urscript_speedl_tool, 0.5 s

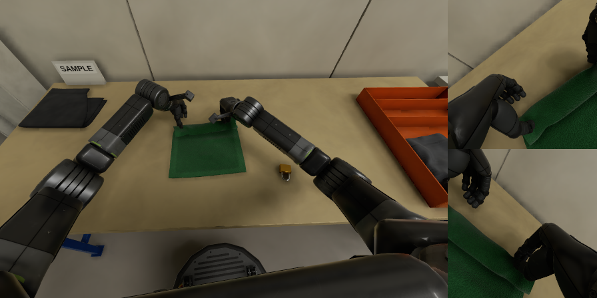R 3 533 545, -13 96 24, -31 -27 91, 0, tips 16 34 123, 21 47 125, 5 47 126, -13 47 122, -27 49 109. L -166 535 533, 11 99 -6, -3 -5 -100, 48, tips 15 -15 124, 21 -78 126, 4 -79 126, -13 -79 122, -27 -81 109. Base. Head -8 52. Camera 586, 0 81 59, 100 0 0

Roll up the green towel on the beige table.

speedl(in_tool([0.000, 0.000, 0.000, 0.00, 0.00, 0.00]), a=5) # right
rq_move(255) # right
set_thumb([0.000, 0.000, 0.000]) # right
set_index([0.000, 0.000, 0.000]) # right
set_middle([0.000, 0.000, 0.000]) # right
set_ring([0.000, 0.000, 0.000]) # right
set_little([0.000, 0.000, 0.000]) # right
speedl(in_tool([-0.004, -0.010, 0.024, -0.11, 0.02, -0.01]), a=5) # left
rq_move(127) # left
set_thumb([0.000, 0.000, 0.000]) # left
set_index([0.000, 0.000, 0.000]) # left
set_middle([0.000, 0.000, 0.000]) # left
set_ring([0.000, 0.000, 0.000]) # left
set_little([0.000, 0.000, 0.000]) # left
set_base([0.000, 0.000, 0.000])
set_head([0.00, 0.00])
